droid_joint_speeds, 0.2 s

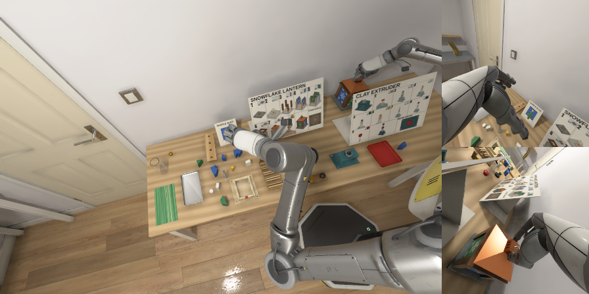R joints -5 59 2 95 83 -54 -65, 517 -581 971, 25 -16 -95, 61 79 3, 12, tips 15 31 134, 20 70 136, 7 49 67, -11 47 60. L joints 22 36 -17 138 15 -89 90, 607 223 1258, 45 -52 -72, -82 -55 -11, 104, tips 9 10 133, 25 -112 135, 6 -113 135, -11 -113 131. Torso joints 928. Base. Camera 314 504 1853, 45 -25 -86, -68 -72 -15

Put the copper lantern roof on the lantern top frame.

[0.01, -0.01, -0.02, -0.02, -0.01, 0.01, -0.01, 1.00, 0.005, 0.000, -0.005, 0.000, 0.000, 0.000, 0.000, 0.000, 0.000, 0.000, 0.000, 0.000, 0.00, 0.00, 0.00, 0.00, 0.00, 0.00, 0.00, 0.00, 0.000, 0.000, 0.000, 0.000, 0.000, 0.000, 0.000, 0.000, 0.000, 0.000, 0.000, 0.000, 0.000, 0.000, 0.000, 0.00]
